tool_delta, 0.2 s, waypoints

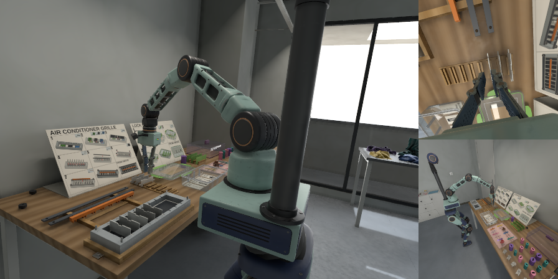R -270 360 1092, 0 100 -1, -91 0 41, 17. Base. Camera 1211, 1 17 98, 100 -8 0

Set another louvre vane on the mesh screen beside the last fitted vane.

R495505510499499508500 B500500500
